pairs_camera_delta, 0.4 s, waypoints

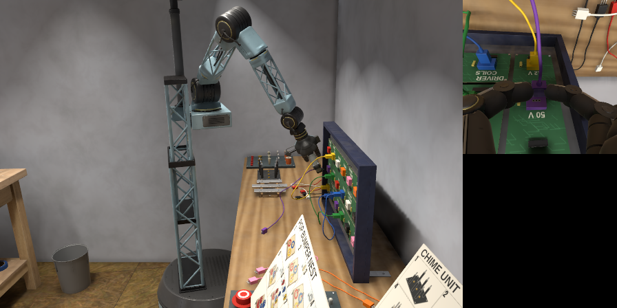R 400 69 1702, 49 82 31, 2 -37 93, 13, tips 0 -21 158, 30 123 158, 0 16 160, -30 121 160. Base. Camera 753, -5 -96 -28

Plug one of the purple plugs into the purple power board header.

position x=+14 y=-1 z=-2 rotation rx=+0.1 ry=+0.3 rz=+0.3 grip=-13 thumb thumb_x=+0 thumb_y=+10 thumb_z=-5 index index_x=+0 index_y=+0 index_z=+0 middle middle_x=+0 middle_y=-16 middle_z=-8 ring ring_x=+0 ring_y=+0 ring_z=+0 | base forward=+0 left=+0 turn_left=+0.0
